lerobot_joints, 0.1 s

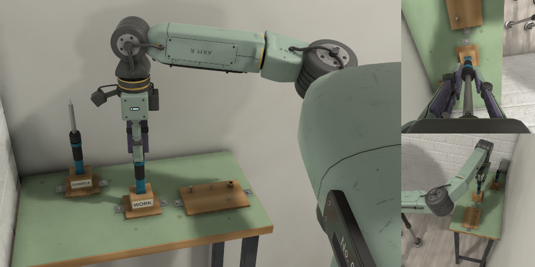R joints -3 111 -87 84 -69 95 -8, 605 408 158, 0 0 -100, -100 -10 0, 23. Torso joints 612. Base. Camera -206 294 692, 85 -2 -52, -1 -100 2
{"j1.pos": -2.9, "j2.pos": 111.0, "j3.pos": -87.2, "j4.pos": 83.7, "j5.pos": -69.3, "j6.pos": 94.9, "j7.pos": -7.6, "grip.pos": 19, "t1.pos": 611.9, "forward.pos": 0.0, "left.pos": 0.0, "turn_left.pos": 0.0}

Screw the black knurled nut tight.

{"j1.pos": -2.8, "j2.pos": 111.9, "j3.pos": -88.2, "j4.pos": 83.7, "j5.pos": -68.3, "j6.pos": 94.0, "j7.pos": 20.8, "grip.pos": 16, "t1.pos": 611.9, "forward.pos": 0.0, "left.pos": 0.0, "turn_left.pos": 0.0}
